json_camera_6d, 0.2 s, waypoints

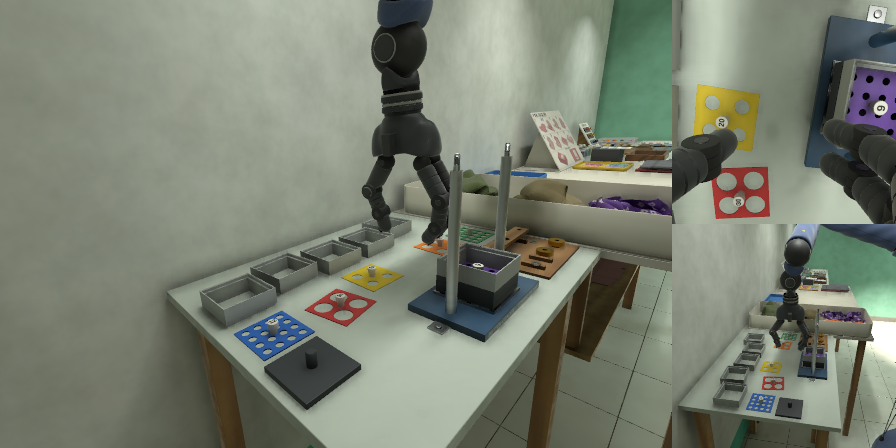R 122 1 560, 13 94 32, 73 13 -67, 69, tips 0 -50 176, 15 41 178, -15 42 178. Camera 286, -6 -95 -29
{"arm": {"position": [0.122, 0.001, 0.560], "rotation": [0.672, -0.321, 0.668, 0.730, 0.130, -0.671], "gripper": 0.069, "thumb": [0.000, -0.050, 0.176], "index": [0.015, 0.041, 0.178], "middle": [-0.015, 0.042, 0.178]}}

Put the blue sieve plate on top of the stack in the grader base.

{"arm": {"position": [0.071, 0.016, 0.551], "rotation": [0.608, -0.316, 0.729, 0.787, 0.114, -0.607], "gripper": 0.047, "thumb": [0.000, -0.037, 0.176], "index": [0.015, 0.029, 0.178], "middle": [-0.015, 0.030, 0.178]}}
